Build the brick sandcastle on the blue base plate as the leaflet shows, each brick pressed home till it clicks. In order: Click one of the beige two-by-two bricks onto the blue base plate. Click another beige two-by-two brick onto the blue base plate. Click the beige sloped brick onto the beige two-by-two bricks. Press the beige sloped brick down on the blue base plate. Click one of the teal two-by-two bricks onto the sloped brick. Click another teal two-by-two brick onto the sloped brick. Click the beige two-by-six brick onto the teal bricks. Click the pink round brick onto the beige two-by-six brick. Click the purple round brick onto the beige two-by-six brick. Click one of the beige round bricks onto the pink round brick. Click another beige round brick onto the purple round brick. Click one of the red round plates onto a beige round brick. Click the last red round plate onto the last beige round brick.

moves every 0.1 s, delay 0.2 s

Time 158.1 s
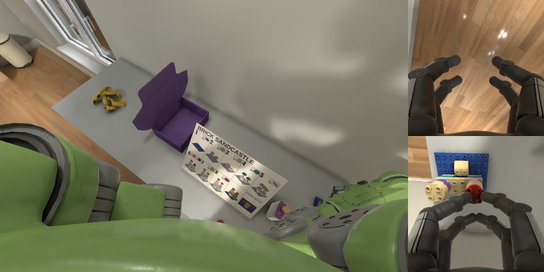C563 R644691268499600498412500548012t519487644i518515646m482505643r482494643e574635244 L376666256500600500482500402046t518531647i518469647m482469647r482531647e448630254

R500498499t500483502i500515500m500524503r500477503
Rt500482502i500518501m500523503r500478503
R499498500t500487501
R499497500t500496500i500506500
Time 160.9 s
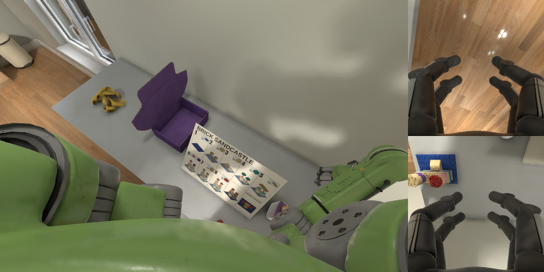C563 R619668283500600499413501549038t519473647i518527647m482527646r482473646e559630242 L375665256500600500482500402046t518531647i518469647m482469647r482531647e447630253

R494499505
R498500501
Re498484498
hold
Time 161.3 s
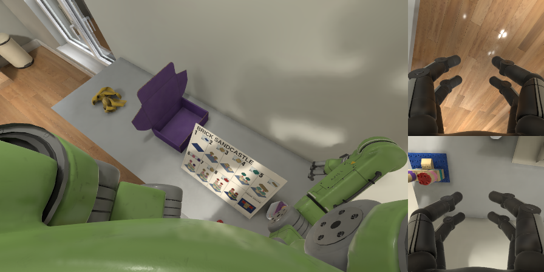C563 R615667285499600498412500548038t519473647i518527647m482527646r482473646e558629242 L375665256500600500482500402046t518531647i518469647m482469647r482531647e447630253

B499500500
B492500496
B480499489
B466498482
B454498476
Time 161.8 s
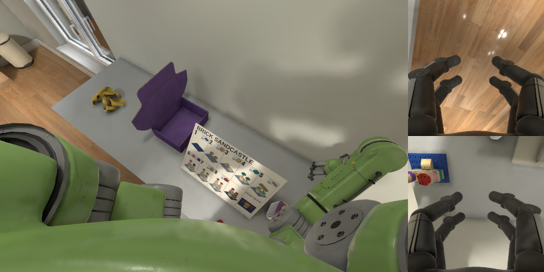C564 R615667285499600498412500548038t519473647i518527647m482527646r482473646e558629238 L375665255500600499482499402046t518531647i518469647m482469647r482531647e447630250

B446498472
B444498470
B447497472
B454498475
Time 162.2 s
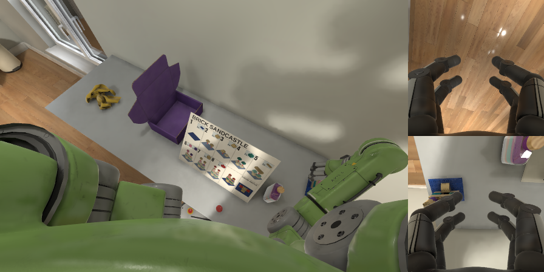C563 R615667284499600499412500548038t519473647i518527647m482527646r482473646e557629237 L375665255500600500482500402046t518531647i518469647m482469647r482531647e447630251

B465498481
B479499488
hold
hold
